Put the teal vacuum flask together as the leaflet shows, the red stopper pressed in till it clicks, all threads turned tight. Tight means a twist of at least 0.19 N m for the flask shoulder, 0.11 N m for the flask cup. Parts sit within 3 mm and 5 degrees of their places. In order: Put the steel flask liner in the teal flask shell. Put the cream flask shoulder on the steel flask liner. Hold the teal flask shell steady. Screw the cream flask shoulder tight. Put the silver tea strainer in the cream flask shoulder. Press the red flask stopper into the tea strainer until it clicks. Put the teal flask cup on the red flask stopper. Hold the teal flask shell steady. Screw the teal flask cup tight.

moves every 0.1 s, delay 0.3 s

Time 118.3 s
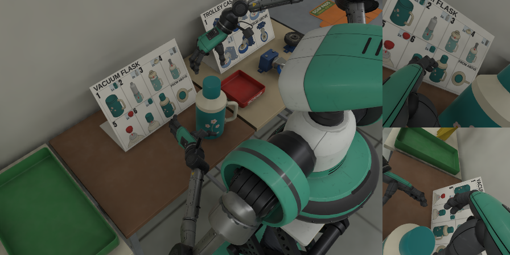C552 R516687470499600500407499462085t515496625i524596625m506596626r490540566l479539560e620625478 L504740445544536582588500453096t515536606i521370607m504369608r487370604l469376585e498715310

R500500500 L497498495
hold
hold
hold
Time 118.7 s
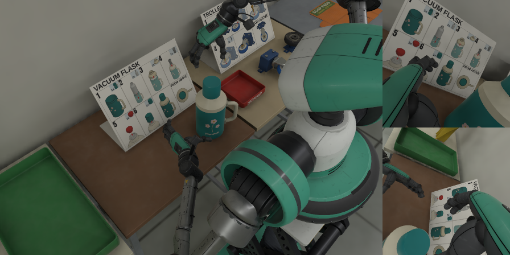C552 R516682470500600500407500462084t515497624i524596625m506596626r490540566l479539560e620623477 L500737436544536582588500453096t515536606i521370607m504369608r487370604l469376585e496709302

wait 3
L501501500
hold
L500500500
hold
hold
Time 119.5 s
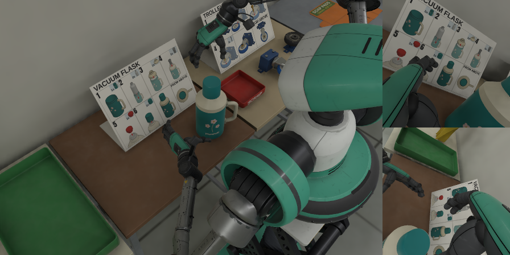C552 R516682470500600500407500462084t515497624i524596625m506596626r490540566l479539560e620623477 L500737436544536582588500453096t515536606i521370607m504369608r487370604l469376585e496709302

hold
hold
hold
hold
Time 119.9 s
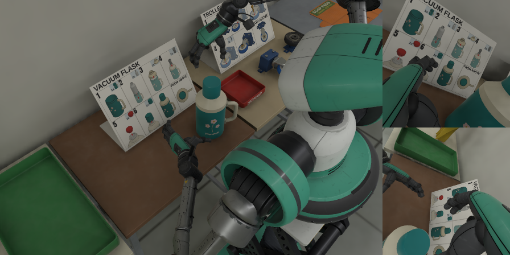C552 R516682470500600500407500462084t515497624i524596625m506596626r490540566l479539560e620623477 L500737436544536582588500453096t515536606i521370607m504369608r487370604l469376584e496709302

hold
hold
hold
hold
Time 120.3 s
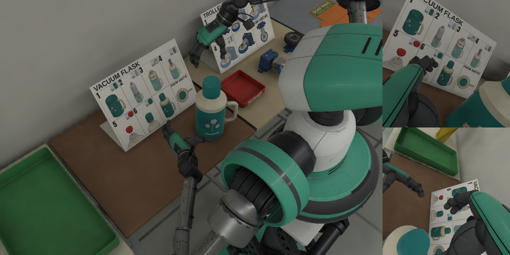C552 R516682470500600500407500462084t515497624i524596625m506596626r490540566l479539560e620623477 L500737436544536582588500453096t515536606i521370607m504369608r487370604l469376584e496709302

done
